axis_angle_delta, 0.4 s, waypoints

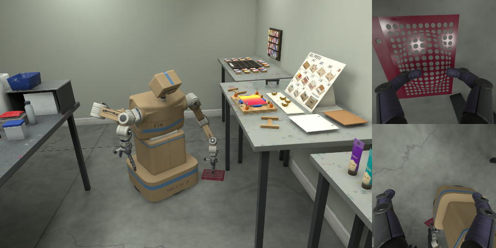R 398 -430 537, -14 0 -99, -98 -12 14, 126, tips 0 -87 138, 0 87 138. L 199 417 21, -5 6 -100, -69 72 8, 46, tips 0 32 130, 0 -31 130. Base. Camera 1831 -901 1412, -77 50 -40, 56 83 -6

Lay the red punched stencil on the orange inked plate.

right position: 0.0 0.0 0.0; thumb: 0.0 -0.1 0.0; index: 0.0 0.0 0.0
left position: 0.1 -0.1 -0.6; rotation: 0.87 0.49 0.00 1.5; gripper: 4.6; thumb: 0.0 0.0 0.0; index: 0.0 0.0 0.0
base: 0.0 0.0 0.0
